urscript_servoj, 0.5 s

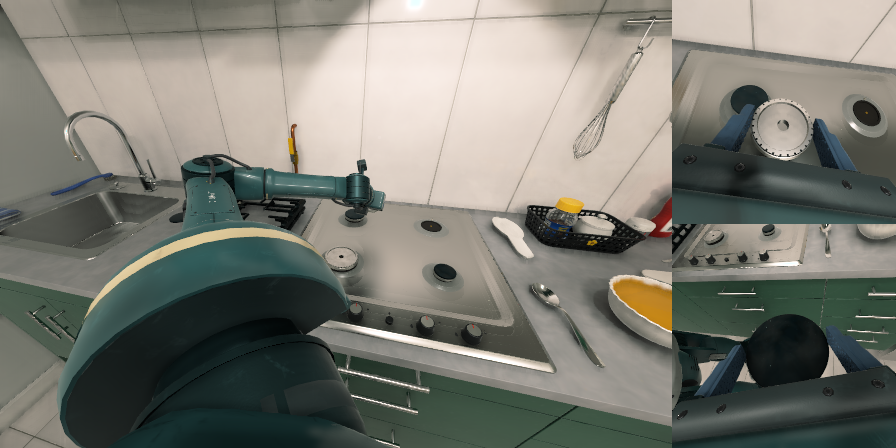R joints 72 105 -73 136 -48 48 -53, 319 -239 168, 29 73 -61, 93 -37 0, 100. L joints 66 94 -76 109 -145 58 76, 464 595 122, 60 55 -58, 66 -75 -2, 72. Torso joints 412. Base. Head 62 33. Camera 71 79 460, 39 74 -54, 88 -47 0
servoj([1.2635, 1.8287, -1.2688, 2.3768, -0.8336, 0.8420, -0.9173]) # right
rq_move(24) # right
servoj([1.1513, 1.6473, -1.3186, 1.9049, -2.5345, 1.0123, 1.3349]) # left
rq_move(89) # left
set_torso([0.412])
set_base([0.000, 0.000, 0.0000])
set_head([1.0833, 0.5760])

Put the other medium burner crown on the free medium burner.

servoj([1.2641, 1.8302, -1.2691, 2.3771, -0.8312, 0.8422, -0.9193]) # right
rq_move(47) # right
servoj([1.1181, 1.3852, -1.3110, 1.6312, -2.4865, 0.7437, 1.0652]) # left
rq_move(111) # left
